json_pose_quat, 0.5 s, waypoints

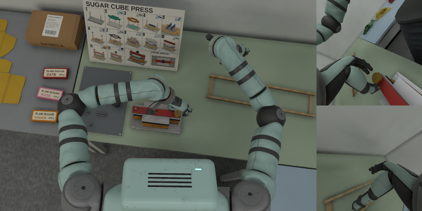R 616 -256 198, 0 0 -100, 44 -90 0, 81, tips 12 -11 103, 20 89 104, 6 90 105. L 395 -45 149, 0 0 -100, 19 98 0, 38, tips 12 -14 104, 20 -64 105, 5 -64 105. Base. Camera 83 21 1234, 29 1 -96, 4 -100 0
{"right": {"position": [0.616, -0.256, 0.198], "rotation": [0.000, 0.974, 0.226, 0.000], "gripper": 0.081, "thumb": [0.012, -0.011, 0.103], "index": [0.020, 0.089, 0.104], "middle": [0.006, 0.090, 0.105]}, "left": {"position": [0.395, -0.045, 0.149], "rotation": [0.000, -0.097, -0.995, 0.001], "gripper": 0.038, "thumb": [0.012, -0.014, 0.104], "index": [0.020, -0.064, 0.105], "middle": [0.005, -0.064, 0.105]}, "base": [0.000, 0.000, 0.000]}

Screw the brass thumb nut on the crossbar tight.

{"right": {"position": [0.615, -0.256, 0.198], "thumb": [0.013, -0.010, 0.104], "middle": [0.005, 0.089, 0.105]}, "left": {"position": [0.390, -0.040, 0.140], "rotation": [-0.001, 0.194, -0.981, -0.002], "thumb": [0.012, -0.014, 0.105], "index": [0.020, -0.065, 0.105], "middle": [0.005, -0.065, 0.105]}}
